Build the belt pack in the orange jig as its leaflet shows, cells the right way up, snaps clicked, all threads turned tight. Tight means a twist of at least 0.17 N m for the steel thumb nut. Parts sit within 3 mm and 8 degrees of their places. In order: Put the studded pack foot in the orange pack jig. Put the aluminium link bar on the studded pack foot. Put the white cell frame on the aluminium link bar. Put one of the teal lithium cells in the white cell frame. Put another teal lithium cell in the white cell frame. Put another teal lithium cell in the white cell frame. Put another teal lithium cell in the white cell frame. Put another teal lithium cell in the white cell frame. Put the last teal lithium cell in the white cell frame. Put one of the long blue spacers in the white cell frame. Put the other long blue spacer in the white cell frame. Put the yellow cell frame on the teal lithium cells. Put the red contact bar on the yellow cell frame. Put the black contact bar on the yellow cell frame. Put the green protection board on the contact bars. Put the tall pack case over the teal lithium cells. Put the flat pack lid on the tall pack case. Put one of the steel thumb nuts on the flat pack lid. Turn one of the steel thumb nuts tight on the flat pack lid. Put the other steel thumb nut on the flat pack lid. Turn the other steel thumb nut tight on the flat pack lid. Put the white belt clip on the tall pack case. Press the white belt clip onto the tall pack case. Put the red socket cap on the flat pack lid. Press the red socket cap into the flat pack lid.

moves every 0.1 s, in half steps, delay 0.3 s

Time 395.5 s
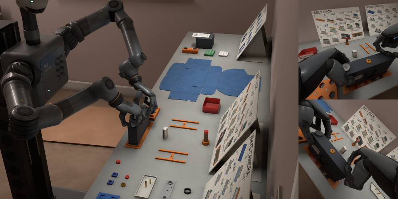C529 R477719590500600500600500503008t515530607i525562609m506545563r486543556e393669519 L488723627486586452404500527034t517481623i526430624m506430624r486457556e453635729

R500504497499558502500
R501502498499524502500
hold
hold
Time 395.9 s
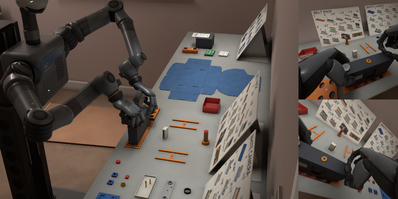C529 R476719590500600500586500448008t515529607i525562609m506545563r486543556e404676526 L488723627486586452404500527034t517481623i526430624m506430624r486457556e453635729

hold
Rt506511496i499489494
Rt500499500i500499500
Ri500501500
Rt500498500i500502500
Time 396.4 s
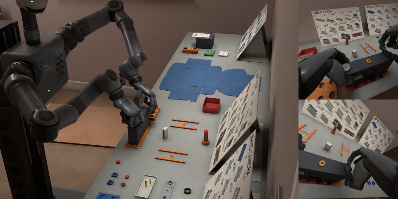C529 R476719590500600500580500440008t514530607i525562609m506545563r486543556e407678528 L488723627486586452404500527034t517481623i526430624m506430624r486457556e453635729

R501502498t500498500i500503500
Rt500497500i500503500
Rt502493501i501507500m500499504r500499504
Rt504493501i501507500m500500506r500497506
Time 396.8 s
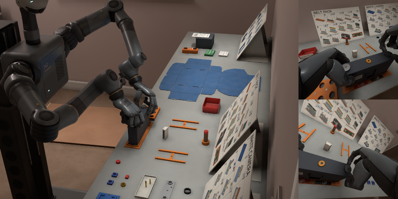C529 R476719589500600500580500440009t513528607i525563609m506545563r486543556e407678528 L488723627486586452404500527034t517481623i526430624m506430624r486457556e453635729

Rt505494500i501507500m500501507r500498507
Rt504497500i500502500m500500506r500499506
Rt503499500i500499500m500499505r500500504
R500498500m500499504r500500503
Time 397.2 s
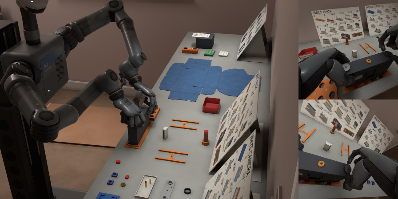C529 R476719589500600500580500439020t515521607i526571609m506544568r487541561e407678528 L488723627486586452404500527034t517481623i526430624m506430624r486457556e453635729

Ri500498500 Lt502468491i499515496
R500496500t499502500e501490498
R501496498
R501496498t498502500
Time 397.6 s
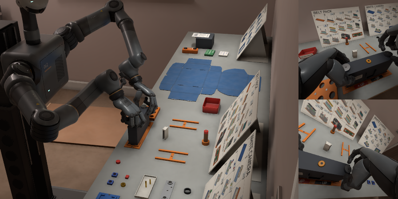C529 R476719589499600500580500440021t519520607i526571609m506544574r487540566e407678528 L488723627486586452404500527034t517481623i526430624m506430624r486457556e453635729

R503498500500476500500
R503498500500434500500
R504500498500404500500
R503498500500396500500
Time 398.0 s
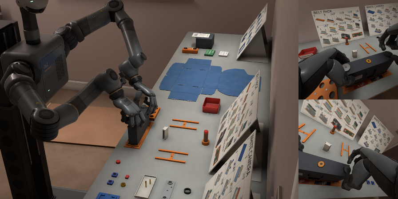C529 R476718589499600500581500441019t518522607i526570609m506544575r487540566e407676528 L488723627486586452404500527034t516481624i526430624m506431624r486457556e453635729

R503498500500398500500e442452470
R503500503502404501500
R504500501503412500500
R504498501503418500500
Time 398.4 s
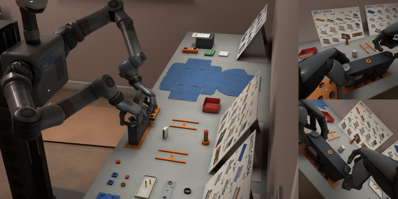C529 R477718589499600499600501504018t517522607i526570609m506544575r487540566e395670520 L488723627486587452404500527034t516481623i526430624m506431624r486457556e453635729

R503498503501436498500
R503498503501468498500
hold
hold
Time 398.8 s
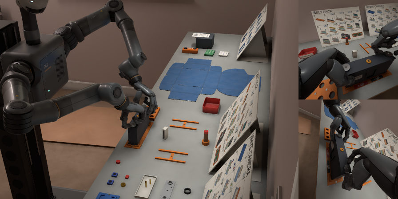C529 R478718590499600499578501562018t517522607i526570609m506544575r487540566e390663518 L488723627486586452404500527034t516481624i526430624m506431624r486457556e453635729

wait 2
R498502499
R498506499t500502500i500498500
Rt500504500i499495500
R500504500t500504500
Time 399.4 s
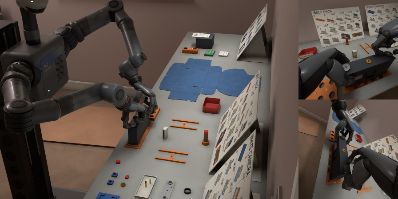C529 R478718590500600500573500568018t517522607i526570609m506544575r487540566e391662518 L488723627486586452404500527034t516481624i526430624m506431624r486457556e453635729

Rt500504500i499495500
Ri499495500
Rt500502500i500501500
Ri500497498
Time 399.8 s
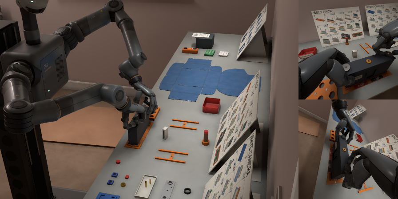C529 R478719590500600500573500568013t517525607i526566609m506544575r487540566e390662518 L488723627486586452404500527034t516481624i526430624m506431624r486457556e453635729

Rt501510496i499489494m500500498r500500498
R500500500t502514494i499484492m500500497r500500497
Rt501509496i499489495
R500500500501498498500t502508497i499490496m500500497r500500497
Rm500500497r500500497
Rt502509497m500500497
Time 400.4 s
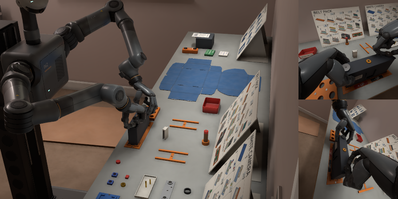C529 R478719590500600500573501568009t517528607i525563608m506544573r487540565e390662518 L488723627486586452404500527034t516481624i526430624m506431624r486457556e453635729

Rm500500497r500500497
R500502500
Rm500500497r500501497
R500504500
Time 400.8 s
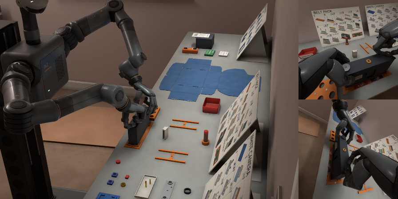C529 R478719590500600500572500569009t517528607i525563609m506544569r487540561e390662518 L488723627486586452404500527034t516481624i526430624m506431624r486457556e453635729

Rt502511495i499488494m500500497r500501498
R498504499500504500500t502513494i499486493m500501498r500501499
R500504497500524500500t503516493i499484491m500501498r500501499
R500504497502546501500t503518492i499482490r500501499
